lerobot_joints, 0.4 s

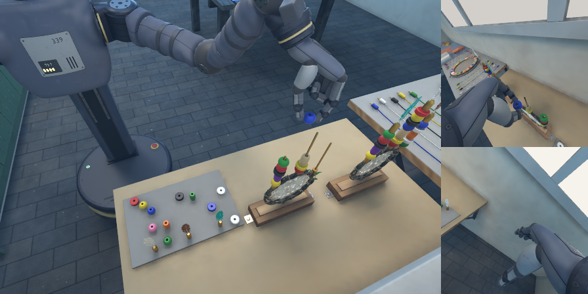R joints 99 51 -67 108 -107 95 -127, 540 -220 1035, 0 0 -100, 100 0 0, 96, tips 15 -12 123, 21 106 124, 4 106 125, -13 107 122, -28 104 102. L joints 81 35 -18 63 18 -101 51, 684 475 1065, 28 -19 -94, -55 -84 1, 9, tips 15 -29 124, 15 -61 125, 7 -44 64, -10 -42 57, -22 -41 52. Torso joints 549. Base. Camera 907 179 1362, -57 27 -77, 41 91 2
{"right_j1.pos": 98.7, "right_j2.pos": 51.1, "right_j3.pos": -67.4, "right_j4.pos": 108.3, "right_j5.pos": -106.6, "right_j6.pos": 95.2, "right_j7.pos": -127.0, "right_grip.pos": 100, "right_thumb_x.pos": 14.9, "right_thumb_y.pos": -12.1, "right_thumb_z.pos": 123.1, "right_index_x.pos": 21.1, "right_index_y.pos": 105.7, "right_index_z.pos": 124.2, "right_middle_x.pos": 4.0, "right_middle_y.pos": 106.3, "right_middle_z.pos": 125.3, "right_ring_x.pos": -12.5, "right_ring_y.pos": 106.7, "right_ring_z.pos": 121.6, "right_little_x.pos": -28.2, "right_little_y.pos": 104.4, "right_little_z.pos": 102.2, "left_j1.pos": 80.5, "left_j2.pos": 35.0, "left_j3.pos": -18.2, "left_j4.pos": 63.0, "left_j5.pos": 17.5, "left_j6.pos": -100.8, "left_j7.pos": 50.8, "left_grip.pos": 9, "left_thumb_x.pos": 15.2, "left_thumb_y.pos": -28.9, "left_thumb_z.pos": 124.1, "left_index_x.pos": 15.5, "left_index_y.pos": -61.5, "left_index_z.pos": 125.4, "left_middle_x.pos": 6.7, "left_middle_y.pos": -44.4, "left_middle_z.pos": 64.0, "left_ring_x.pos": -9.8, "left_ring_y.pos": -42.5, "left_ring_z.pos": 57.3, "left_little_x.pos": -21.8, "left_little_y.pos": -41.3, "left_little_z.pos": 52.0, "t1.pos": 548.8, "forward.pos": 0.0, "left.pos": 0.0, "turn_left.pos": 0.0}

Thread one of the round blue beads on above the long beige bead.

{"right_j1.pos": 98.7, "right_j2.pos": 51.1, "right_j3.pos": -67.4, "right_j4.pos": 108.3, "right_j5.pos": -106.5, "right_j6.pos": 95.2, "right_j7.pos": -127.1, "right_grip.pos": 100, "right_thumb_x.pos": 14.9, "right_thumb_y.pos": -12.0, "right_thumb_z.pos": 123.1, "right_index_x.pos": 21.1, "right_index_y.pos": 105.6, "right_index_z.pos": 124.3, "right_middle_x.pos": 3.9, "right_middle_y.pos": 106.3, "right_middle_z.pos": 125.3, "right_ring_x.pos": -12.6, "right_ring_y.pos": 106.7, "right_ring_z.pos": 121.6, "right_little_x.pos": -28.2, "right_little_y.pos": 104.3, "right_little_z.pos": 102.2, "left_j1.pos": 82.7, "left_j2.pos": 34.1, "left_j3.pos": -19.0, "left_j4.pos": 59.8, "left_j5.pos": 16.6, "left_j6.pos": -99.3, "left_j7.pos": 50.1, "left_grip.pos": 0, "left_thumb_x.pos": 16.2, "left_thumb_y.pos": -32.9, "left_thumb_z.pos": 123.1, "left_index_x.pos": 15.9, "left_index_y.pos": -58.0, "left_index_z.pos": 124.4, "left_middle_x.pos": 6.8, "left_middle_y.pos": -44.4, "left_middle_z.pos": 64.9, "left_ring_x.pos": -10.0, "left_ring_y.pos": -42.9, "left_ring_z.pos": 56.6, "left_little_x.pos": -21.0, "left_little_y.pos": -41.3, "left_little_z.pos": 52.9, "t1.pos": 548.8, "forward.pos": -0.1, "left.pos": 0.0, "turn_left.pos": 0.0}
